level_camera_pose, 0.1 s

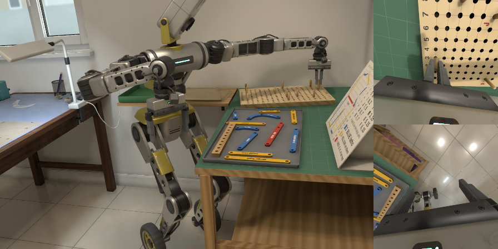R -89 401 1031, 0 100 0, -83 0 -56, 110. L 662 495 1847, 0 100 0, -95 0 31, 9. Base. Camera 564, -3 34 94, 100 9 0
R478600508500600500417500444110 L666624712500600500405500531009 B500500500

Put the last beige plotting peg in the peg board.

L666626712500600500405500531000
